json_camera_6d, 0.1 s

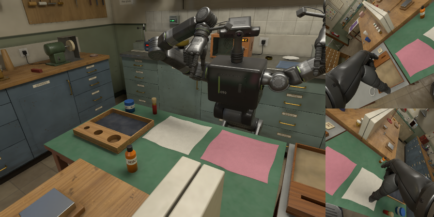R 145 -155 853, 5 89 45, -56 39 -73, 72, tips 15 -12 123, 15 106 124, 6 44 75, -10 40 66, -21 39 60. L 522 -138 694, 4 89 45, 56 -39 73, 72, tips 15 12 123, 15 -106 124, 6 -44 74, -10 -40 66, -21 -38 60. Base. Camera 556, -5 -89 -45
{"right": {"position": [0.145, -0.155, 0.853], "rotation": [0.827, 0.215, -0.520, -0.561, 0.393, -0.729], "gripper": 0.072, "thumb": [0.015, -0.012, 0.123], "index": [0.015, 0.106, 0.124], "middle": [0.006, 0.044, 0.075], "ring": [-0.010, 0.040, 0.066], "little": [-0.021, 0.039, 0.060]}, "left": {"position": [0.522, -0.138, 0.694], "rotation": [-0.828, -0.219, 0.517, 0.560, -0.392, 0.730], "gripper": 0.072, "thumb": [0.015, 0.012, 0.123], "index": [0.015, -0.106, 0.124], "middle": [0.006, -0.044, 0.074], "ring": [-0.010, -0.040, 0.066], "little": [-0.021, -0.038, 0.060]}, "base": [0.000, 0.000, 0.000]}

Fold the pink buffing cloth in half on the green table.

{"right": {"position": [0.150, -0.139, 0.855], "rotation": [0.829, 0.214, -0.516, -0.557, 0.394, -0.731], "gripper": 0.063, "thumb": [0.015, -0.004, 0.124], "index": [0.015, 0.098, 0.125], "middle": [0.006, 0.044, 0.074], "ring": [-0.010, 0.040, 0.067], "little": [-0.021, 0.039, 0.060]}, "left": {"position": [0.516, -0.121, 0.699], "rotation": [-0.825, -0.221, 0.520, 0.563, -0.391, 0.728], "gripper": 0.063, "thumb": [0.015, 0.004, 0.124], "index": [0.015, -0.098, 0.125], "middle": [0.006, -0.044, 0.074], "ring": [-0.010, -0.040, 0.067], "little": [-0.020, -0.039, 0.060]}, "base": [0.000, 0.000, 0.000]}
